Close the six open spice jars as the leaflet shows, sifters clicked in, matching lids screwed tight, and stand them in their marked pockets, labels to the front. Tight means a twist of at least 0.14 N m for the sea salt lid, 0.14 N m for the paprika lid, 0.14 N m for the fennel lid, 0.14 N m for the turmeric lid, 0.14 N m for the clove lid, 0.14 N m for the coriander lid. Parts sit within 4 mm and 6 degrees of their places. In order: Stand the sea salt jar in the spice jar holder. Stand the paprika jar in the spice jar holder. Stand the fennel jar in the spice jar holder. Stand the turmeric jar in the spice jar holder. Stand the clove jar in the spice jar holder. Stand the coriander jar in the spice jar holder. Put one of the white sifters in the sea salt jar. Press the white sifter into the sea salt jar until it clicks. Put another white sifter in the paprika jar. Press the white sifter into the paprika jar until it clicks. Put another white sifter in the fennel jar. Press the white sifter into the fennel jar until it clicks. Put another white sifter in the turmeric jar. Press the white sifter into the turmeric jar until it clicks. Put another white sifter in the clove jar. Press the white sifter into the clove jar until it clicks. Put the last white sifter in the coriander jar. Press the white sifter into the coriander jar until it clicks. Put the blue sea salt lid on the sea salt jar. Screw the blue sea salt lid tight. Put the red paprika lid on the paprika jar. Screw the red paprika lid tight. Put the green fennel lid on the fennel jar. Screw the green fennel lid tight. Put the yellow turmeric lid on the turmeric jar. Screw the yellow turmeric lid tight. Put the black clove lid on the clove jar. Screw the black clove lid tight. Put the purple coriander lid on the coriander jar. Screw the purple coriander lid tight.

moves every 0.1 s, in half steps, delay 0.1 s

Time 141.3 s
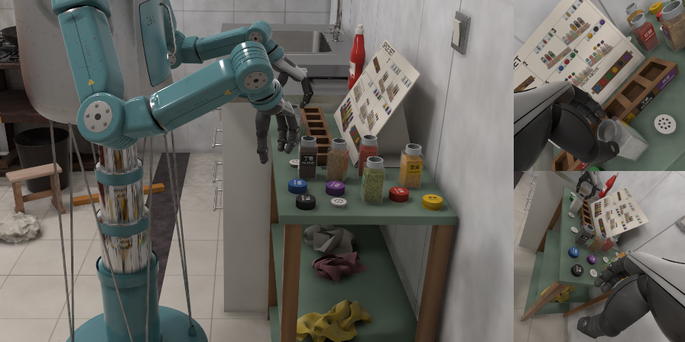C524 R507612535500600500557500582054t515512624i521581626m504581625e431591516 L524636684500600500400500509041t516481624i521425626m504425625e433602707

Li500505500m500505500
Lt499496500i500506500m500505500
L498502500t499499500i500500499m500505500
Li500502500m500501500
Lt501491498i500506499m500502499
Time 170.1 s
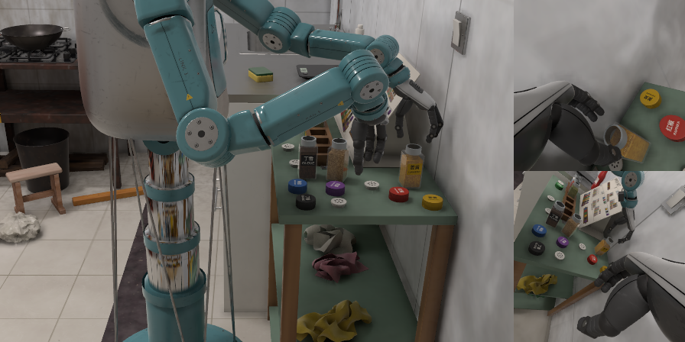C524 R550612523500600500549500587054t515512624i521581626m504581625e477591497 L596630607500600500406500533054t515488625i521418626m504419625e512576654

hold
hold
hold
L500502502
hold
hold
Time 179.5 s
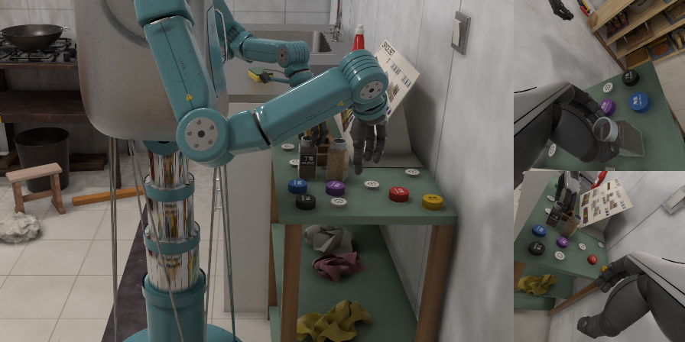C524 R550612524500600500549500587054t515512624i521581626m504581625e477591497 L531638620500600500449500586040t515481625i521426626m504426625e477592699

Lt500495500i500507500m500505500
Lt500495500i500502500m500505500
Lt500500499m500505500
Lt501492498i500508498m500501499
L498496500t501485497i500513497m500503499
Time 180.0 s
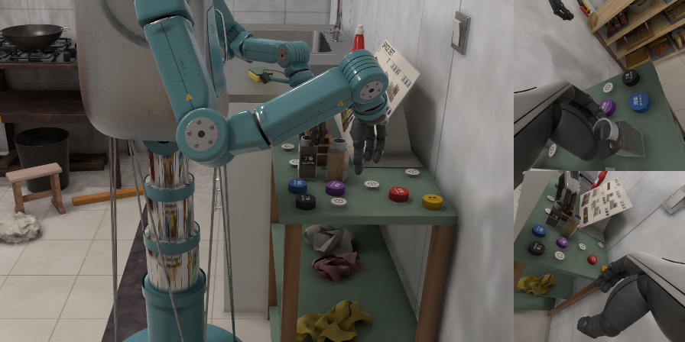C524 R550612524500600500549500587054t515512624i521581626m504581625e477591497 L531638620501600500449500586033t515480625i521431626m504432626e477592698

L500472500t501483497m500503498
L502446504500504500500
L509442525500526502500t501483496i499512496m500504498
L514452549500552502500t502483496i499513496m500505498
L523464572500574502500t502481495i499514496e539440540
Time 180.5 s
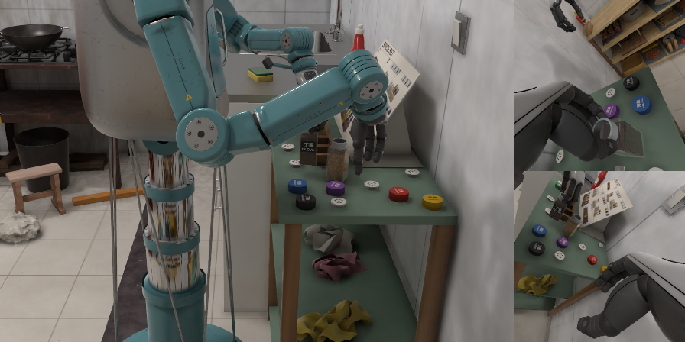C524 R550612523500600500549500587054t515512624i521581626m504581625e477591497 L532628623500600501460499592030t515478624i521433626m504432625e480588701

L529474587500588502500t502479495i499515496m501506499e541446523
L532482595500598500500
L532490597498602500500
L532502595498602502500m500506498
L529510589500596502500
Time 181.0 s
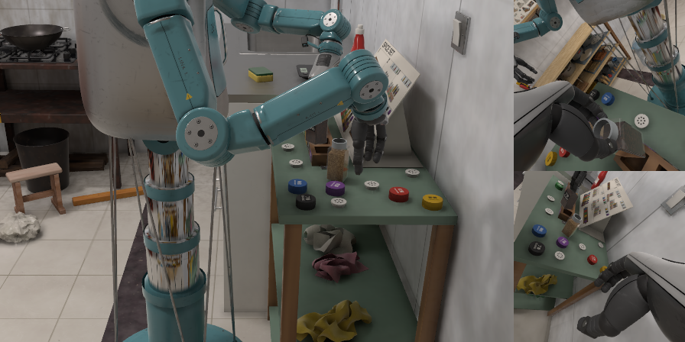C524 R550612524500600500549500587054t515512624i521581626m504581625e477591497 L539624647501600500542500591030t515477624i521433626m504432625e492575706

L525520577502584500500
L520524562502566500500
L511516537502540502500
L504506514
hold
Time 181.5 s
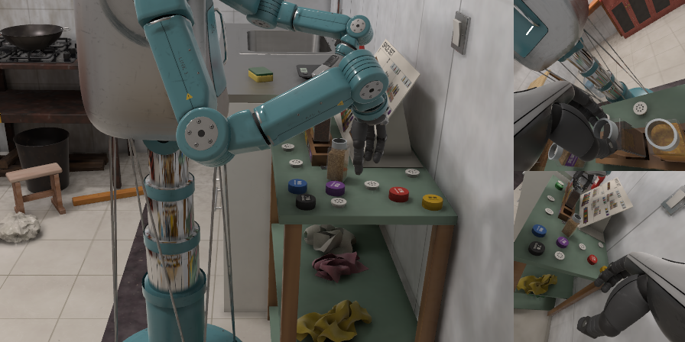C524 R550612524500600500549500587054t515512624i521581626m504581625e477591497 L544628663500600500585500553030t515477624i521433626m504432625e503570698

hold
hold
L500502500500498498500
L500504500498496498500
L500508500
L500510500
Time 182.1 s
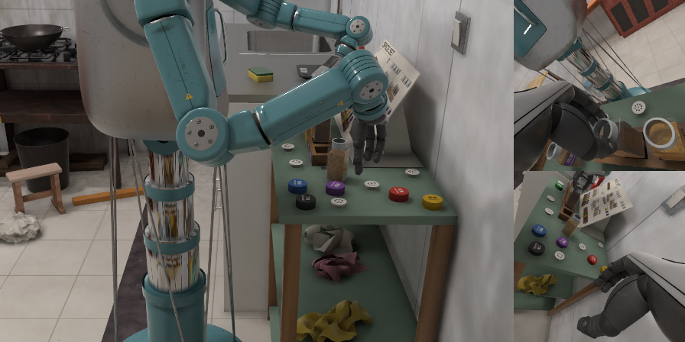C524 R550612524500600500549500587054t515512624i521581626m504581625e477591497 L544629663501600500584500554030t515477624i521433626m504432625e503570698

L500512500
L500512500
L500512500
L500510500500500498500
L500510500
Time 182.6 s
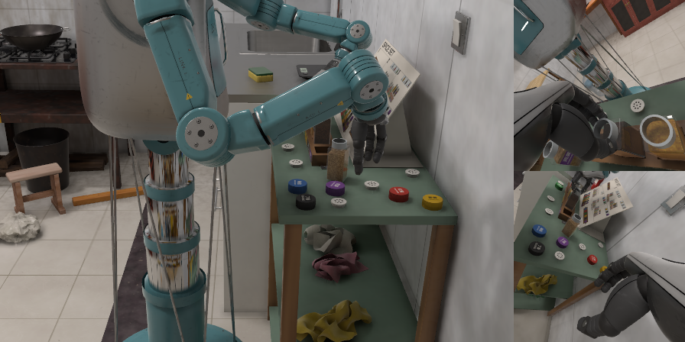C524 R550612524500600500549500587054t515512624i521581626m504581625e477591497 L544632663501600499584500554030t515477624i521433626m504432625e503571697

L500510500t503479495
L500510500
L500510500
L500512500
L500512500
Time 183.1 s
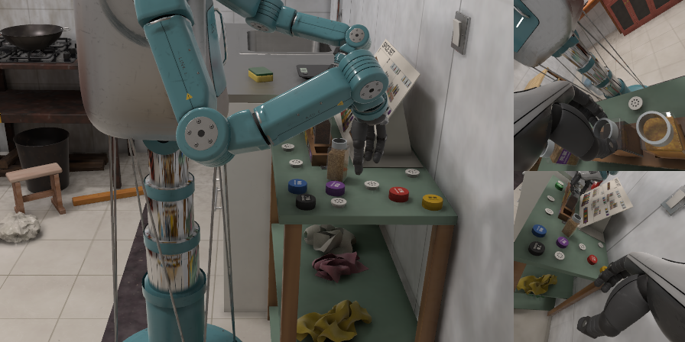C524 R550612524500600500549500587054t515512624i521581626m504581625e477591497 L544635663501600499584499555030t515477625i521432626m504432625e503572697

L500508500
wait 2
L500500500t501489498i500508498m500503499
L500498500t499500500i500501500m500501500
L500496500t500501500i500499500m500499500
L500492500t500501500i500498500m500498500
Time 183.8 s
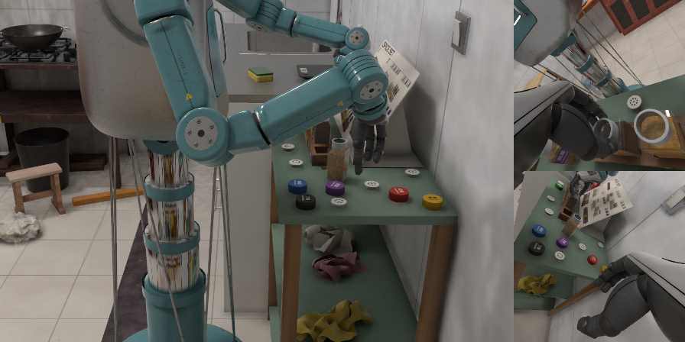C524 R550612524500600500549500587054t515512624i521581626m504581625e477591497 L544636663501600499584499554031t515479625i522432626m504432625e503573696

L500472500t500501500i500498500m500497500
L501450492500496500500t500502500i500497500m500497500
L506448451500480502500t500507500i500490500m500492500
L511460406500464502500t500508500i500489500m500490500
L513476378500448500500e511514473
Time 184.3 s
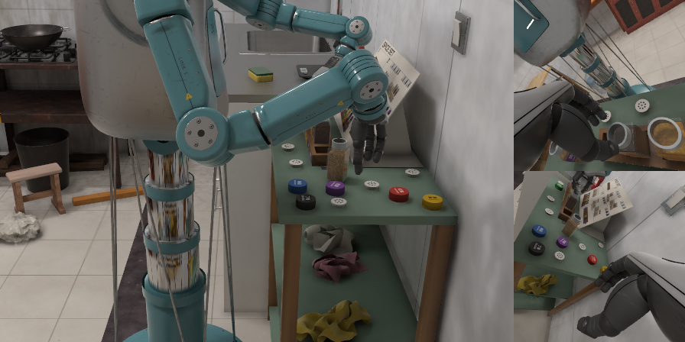C524 R550612524500600500549500587054t515512624i521581626m504581625e477591497 L545628659501600500580499560041t515482625i522426626m504427625e503571698

L514488369500438500500
L515502371498434500500t500501500
L515514377498434500500
L512528402498442500500
L512534430498452500500
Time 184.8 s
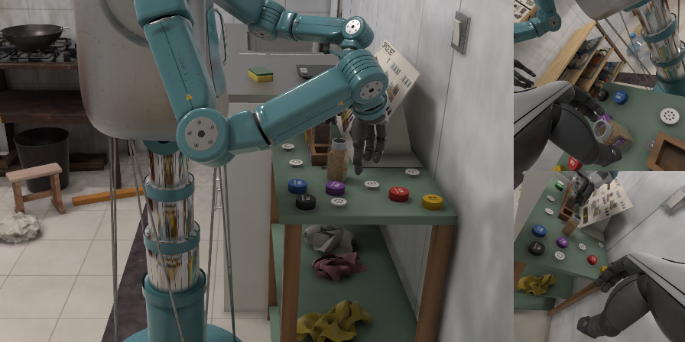C524 R550612524500600500549500587054t515512624i521581626m504581625e477591497 L549626626500600501538499593055t515488625i522419626m504419625e505577688

L506526463498472500500
hold
L500504500500498498500
hold
hold
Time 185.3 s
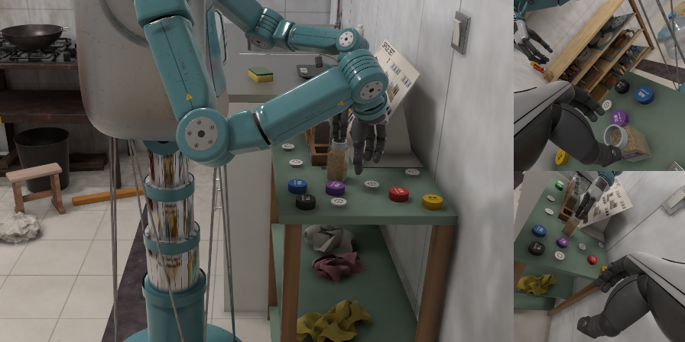C524 R550612524500600500549500587054t515512624i521581626m504581625e477591497 L550630616500600500516500599055t515488625i522419626m504419625e503581684

hold
hold
L500518502t500495500i500505500m500505500
L500536502
L500538500t500495500i500505500m500505500
L500530500t500495500i500507500m500505500
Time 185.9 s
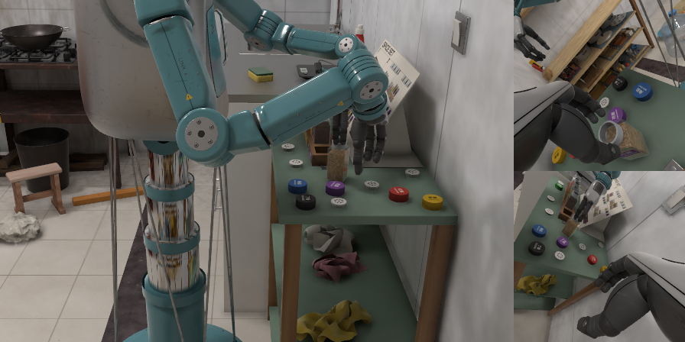C524 R550612524500600500549500587054t515512624i521581626m504581625e477591497 L551635617500600500516500599046t515485625i521423626m504423625e502582684

L500516500t500495500i500508500m500505500
Lt500495500i500508500m500505500
Lt500495500i500508500m500505500
L500500500t500498500i500503499m500505500
Lt500500499m500505500
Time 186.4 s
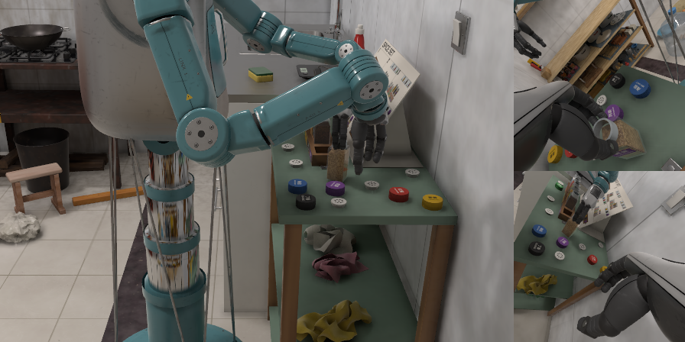C524 R550612524500600500549500587054t515512624i521581626m504581625e477591497 L551638616500600500516500599033t515479625i522432627m504430626e502583682

Lt500494499i499507499m500501500
Lt501486497i499511498m500502499
L500496500t501481496i499513497m500503498
L500472500
L500446502500496500500m501504498
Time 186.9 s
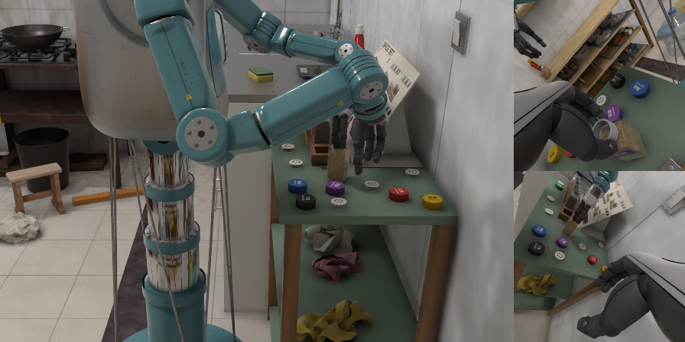C524 R550612524500600500549500587054t515512624i521581626m504581625e477591497 L550637617500600500516500599031t515478624i521433626m504432625e502583683

L499442512500474500500t502484497
L495454527500446500500t502483496i499513496m501505498
L491468539500422500500t502481496i499515496
L492478547498408500500t502478495i499516495m500506498
L490486550498398500500
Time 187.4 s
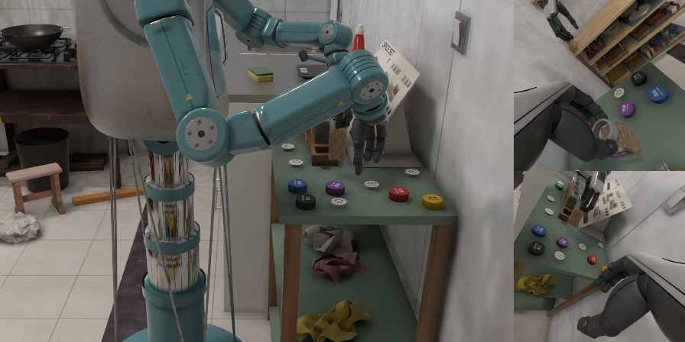C524 R550612524500600500549500587054t515512624i521581626m504581625e477591497 L549625623501600501472499596030t515478624i521434626m504432625e496582694

L488492552498390500500t503478494
L490498554500386500500
L491504556500386500500
L492508553500390500500
L492512549500398500500
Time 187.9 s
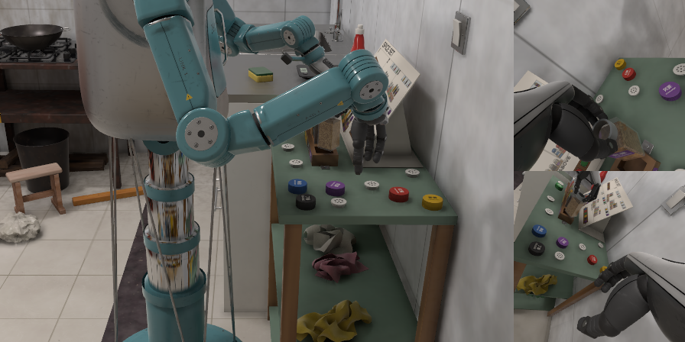C524 R550612524500600500549500587054t515512624i521581626m504581625e477591497 L547625637500600500404500528030t515478624i521434626m504432625e478590700

L493518541500414500500
L494520531502432500500
L494514519502460502500
hold
L500502500
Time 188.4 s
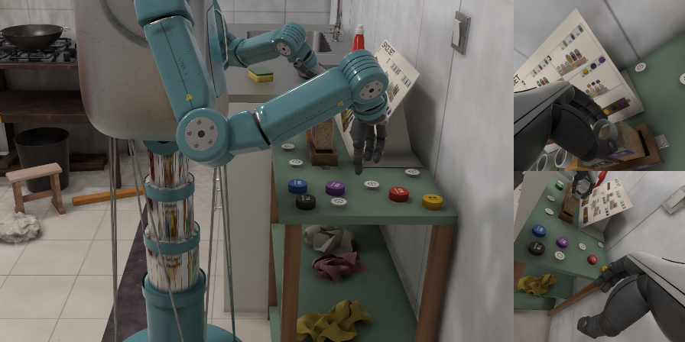C524 R550612524500600500549500587054t515512624i521581626m504581625e477591497 L545628646501600499405501469030t515478624i521434626m504432625e472599690

hold
hold
L503502496500498500500
L505504493498496498500
L503506496
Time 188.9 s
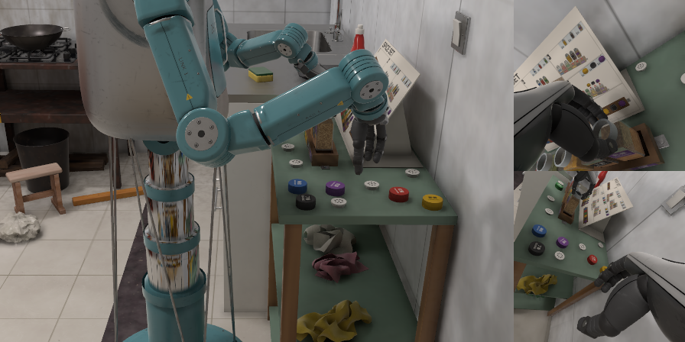C524 R550612524500600500549500587054t515512624i521581626m504581625e477591497 L546628645500600500405500468030t515478624i521434626m504432625e472599689

L502510498
L500512500
L498512500
L498510500
L500510500
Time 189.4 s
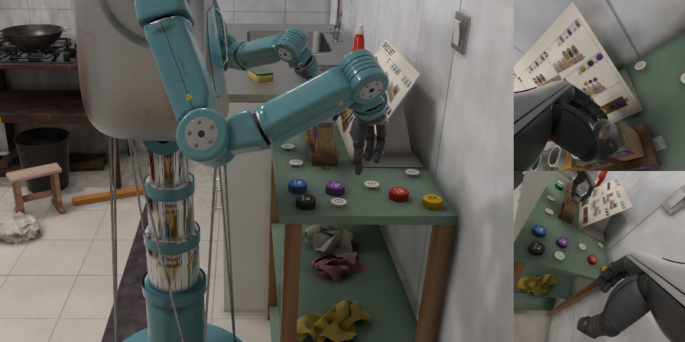C524 R550612524500600500549500587054t515512624i521581626m504581625e477591497 L546631645501600499406501467030t515478624i521434626m504432625e471599688

L500512500
L500512500
L500512500
L500510500
L500510500
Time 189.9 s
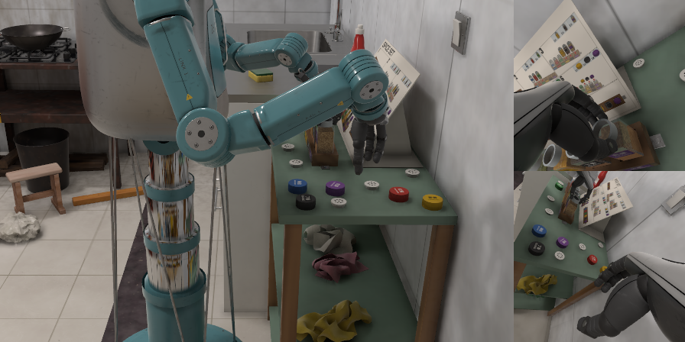C524 R550612524500600500549500587054t515512624i521581626m504581625e477591497 L546635645501600499406501467030t515478624i521434626m504432625e470600688

L500510500
L500508498
hold
L500502500
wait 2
L500500500t501488498i500509498m500503499
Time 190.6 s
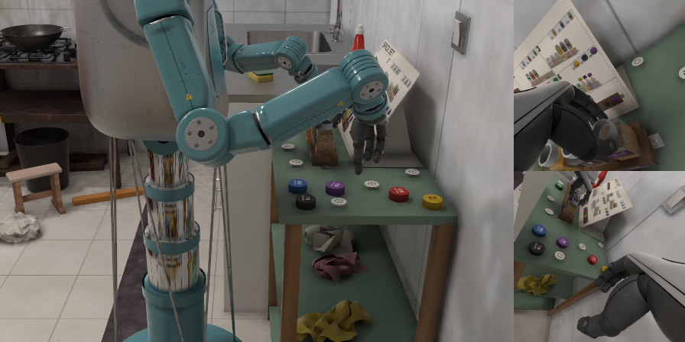C524 R550612524500600500549500587054t515512624i521581626m504581625e477591497 L546636645501600499406501467030t515478624i521434626m504432625e470600688

L500498500t500499500i500501500m500501500
L500496500t500501500i500499500m500499500
L500492500t500501500i499499500m500498500
L500472500t500501500i500498500m500498500
L497452508500498500500t500502500i500498500m500497500
L477458547500488500500t500507500i500490499m500493500
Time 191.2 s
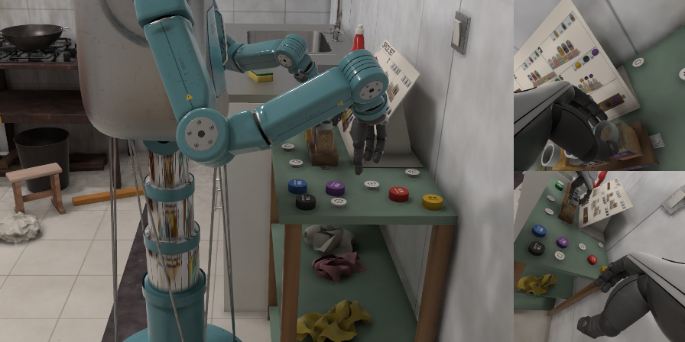C524 R550612524500600500549500587054t515512624i521581626m504581625e477591497 L546634645501600499406501467035t515480625i521432626m504430625e470600688

L457476592500478502500t500510500i500486499m500489500e455482560
L446492617500468502500t500506500i500489499e436474572
L445500626500462500500
L447512625502460500500i500499500
L451524625502460502500
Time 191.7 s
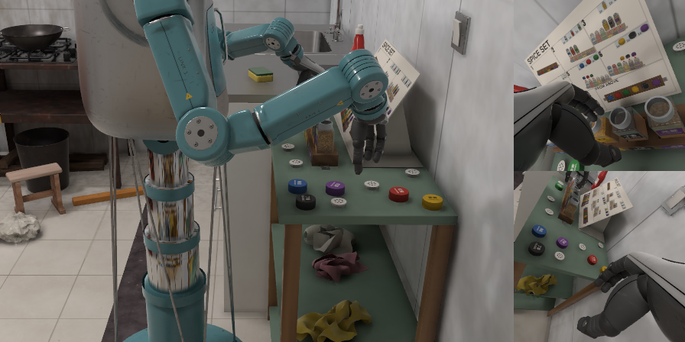C524 R550612524500600500549500587054t515512624i521581626m504581625e477591497 L535628668501600498415500447055t515489625i521418625m504418625e458595702

L461538626502462502500
L469550625502464500500e446468535
L479556623502468500500e461472527
L489560622500472500500e474478517
L494562620500476500500e485486512
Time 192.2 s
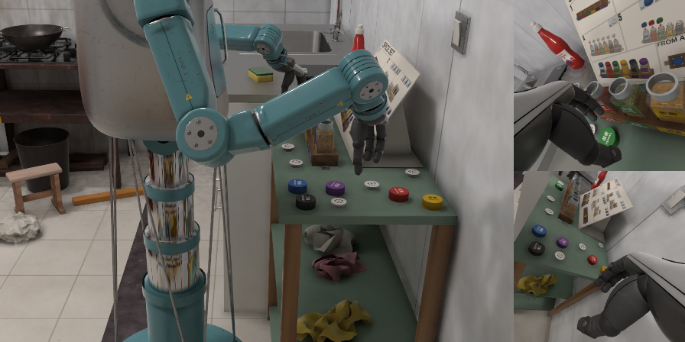C524 R550612524500600500549500587054t515512624i521581626m504581625e477591497 L525638701501600500437500422056t515489625i521418626m504418625e442586712

L498560613502480500500e497492508
L501552595502486500500
L505542572502492500500
L503524540502496500500
L501508512
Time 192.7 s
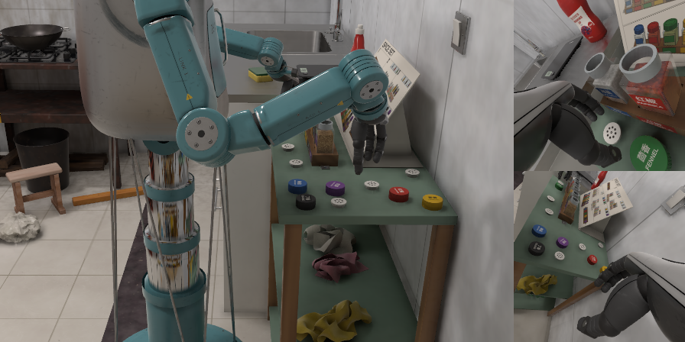C524 R550612524500600500549500587054t515512624i521581626m504581625e477591497 L525653728500600500451500413056t515489625i521418626m504418625e441584714

hold
hold
L500518498t500497500i500503500m500503500
L500534498500500502500t500495500i500505500m500505500
L500536500i500505500
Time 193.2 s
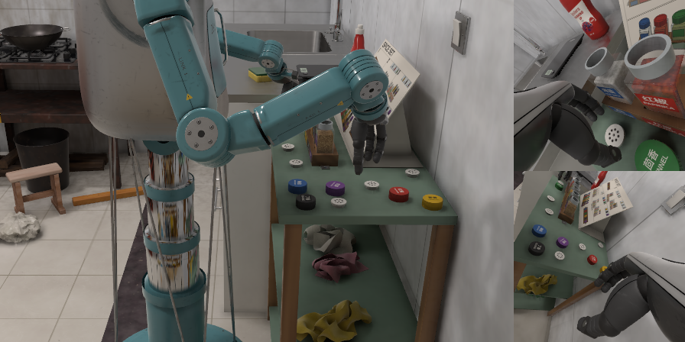C524 R550612524500600500549500587054t515512624i521581626m504581625e477591497 L525654730501600500451501413055t515489625i521418626m504418625e442585713

L502528500t500496500i500505500m500505500
L500516500t500496500i500505500m500505500
L500506500t500496500i500506500m500505500
Lt500496500i500506500m500505500
Lt500495500i500506500m500505500
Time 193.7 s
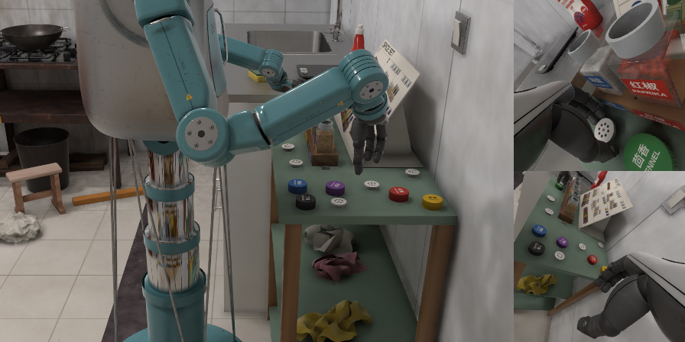C524 R550612524500600500549500587054t515512624i521581626m504581625e477591497 L525661730500600500451500413040t515482625i521427626m504427625e443588711

Lt500495500i500506500m500505500
Lt500499500i500501500m500505500
Lt500495499i500504499m500501500
Lt501487497i499508498m500502499
Lt502478495i499513497m500505498
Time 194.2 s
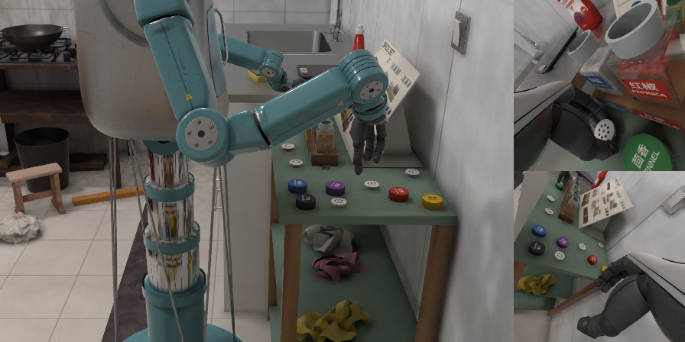C524 R550612524500600500549500587054t515512624i521581626m504581625e477591497 L525661730500600500451500413033t515480625i521431626m504432626e444588711

L500496500t502477494i499515496m501507497
L500470500i499516495m501508497
L500440502t502478494
L507412505e494460535
L515394506500498500500e503454540
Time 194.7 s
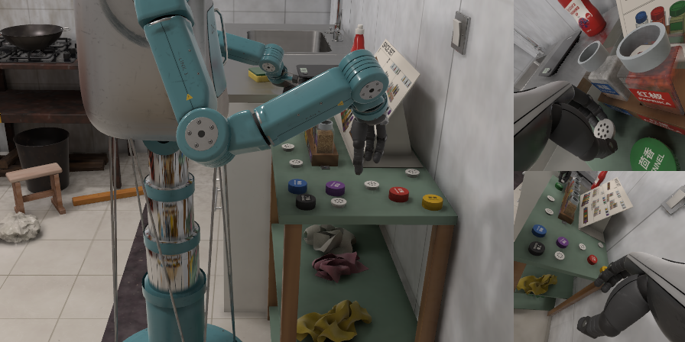C524 R550612524500600500549500587054t515512624i521581626m504581625e477591497 L525657730500600500451500413030t515477624i521432626m504432625e442585713

L525388509
L535398508498498500500
L551424504
L561456501500500500500
L562496497500502500500
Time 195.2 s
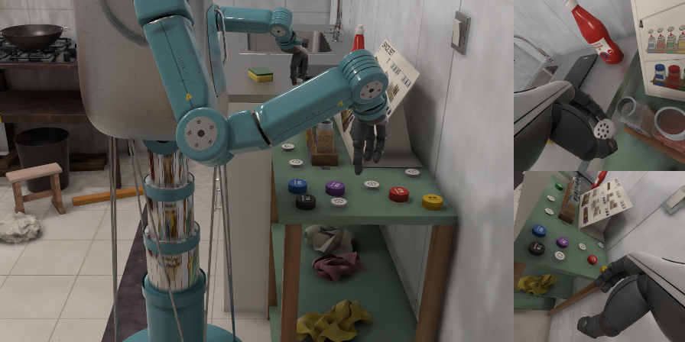C524 R550612524500600500549500587054t515512624i521581626m504581625e477591497 L533629732501600500453500412030t515477625i521432626m504432625e448577721

L556524493
L536524496500502500500
hold
hold
hold
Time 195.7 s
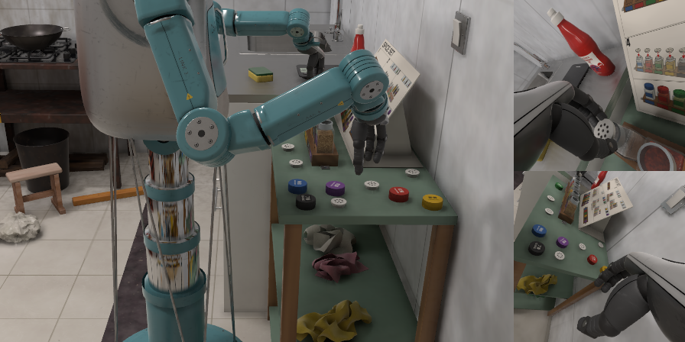C524 R550612524500600500549500587054t515512624i521581626m504581625e477591497 L544631731500600500451500413030t515477625i521432626m504432625e459581717

hold
L502506500t501483496i500511497m500505499
L502514500t500494499i500504499m500502499
L502518498t500501500i500499500m500499500
L500516498t500501500m500499500
